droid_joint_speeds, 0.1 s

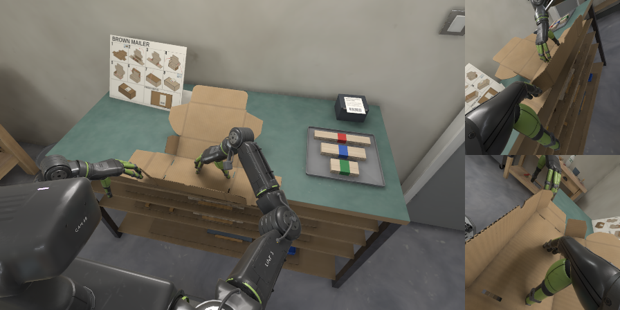R joints 69 20 -54 68 88 -83 -50, 551 -50 817, 1 0 -100, 1 100 0, 96, tips 15 -12 123, 21 106 124, 4 106 125, -13 107 121, -28 104 102. L joints 18 45 1 129 67 -85 -3, 412 230 844, 13 -11 -99, -76 63 -17, 96, tips 15 12 123, 21 -105 124, 5 -106 125, -13 -107 122, -28 -104 102. Torso joints 278. Base. Camera -10 -272 1564, 66 17 -73, 23 -97 -2

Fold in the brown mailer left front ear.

[0.01, 0.00, 0.00, 0.00, 0.00, 0.00, 0.00, 0.00, 0.000, 0.000, 0.000, 0.000, 0.000, 0.000, 0.000, 0.000, 0.000, 0.000, 0.000, 0.000, 0.000, 0.000, 0.000, 0.69, -0.30, -0.71, -0.02, -0.75, -0.46, 0.92, 0.00, 0.000, 0.000, 0.000, 0.000, 0.000, 0.000, 0.000, 0.000, 0.000, 0.000, 0.000, 0.000, 0.000, 0.000, 0.000, -0.003, 0.000, 0.000, 0.00]
